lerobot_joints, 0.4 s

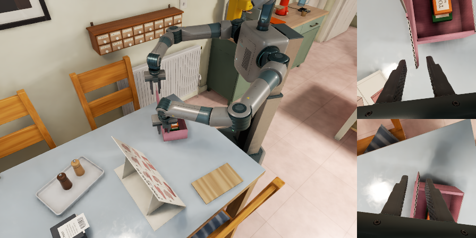R joints 85 15 -88 77 -98 96 -26, 679 -73 195, -1 -14 -99, -100 4 1, 35. L joints 82 43 -91 80 100 -73 -58, 692 258 163, -1 -29 -96, -100 4 0, 40. Torso joints 756. Base. Camera 834 1105 1100, -19 -69 -70, -97 24 2
{"right_j1.pos": 84.7, "right_j2.pos": 15.3, "right_j3.pos": -88.3, "right_j4.pos": 77.4, "right_j5.pos": -98.4, "right_j6.pos": 96.3, "right_j7.pos": -25.6, "right_grip.pos": 27, "left_j1.pos": 82.4, "left_j2.pos": 43.1, "left_j3.pos": -90.7, "left_j4.pos": 80.0, "left_j5.pos": 99.6, "left_j6.pos": -73.4, "left_j7.pos": -58.0, "left_grip.pos": 31, "t1.pos": 755.9, "forward.pos": 0.0, "left.pos": 0.0, "turn_left.pos": 0.0}

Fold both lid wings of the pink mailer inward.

{"right_j1.pos": 84.5, "right_j2.pos": 15.5, "right_j3.pos": -88.2, "right_j4.pos": 78.8, "right_j5.pos": -98.1, "right_j6.pos": 96.8, "right_j7.pos": -22.1, "right_grip.pos": 0, "left_j1.pos": 82.6, "left_j2.pos": 44.1, "left_j3.pos": -91.9, "left_j4.pos": 82.2, "left_j5.pos": 99.5, "left_j6.pos": -71.8, "left_j7.pos": -54.6, "left_grip.pos": 0, "t1.pos": 757.4, "forward.pos": -0.1, "left.pos": 0.0, "turn_left.pos": 0.0}
